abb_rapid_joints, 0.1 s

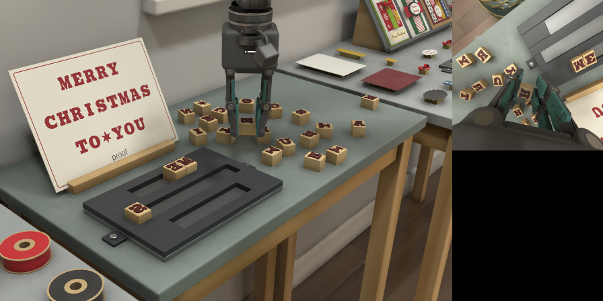R joints 128 9 54 106 -55 -58 98, 632 120 832, 0 -1 -100, 41 91 -1, 27. Torso joints 454. Camera -105 499 1195, 81 -38 -45, -41 -91 2
MoveAbsJ [128.0,8.6,54.3,105.8,-55.2,-58.3,98.4], vmax, fine, tool0;
g_MoveTo 26.8;
Set_torso [453.6];

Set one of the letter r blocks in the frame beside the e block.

MoveAbsJ [129.5,2.2,54.4,103.2,-50.9,-55.9,113.3], vmax, fine, tool0;
g_MoveTo 0.0;
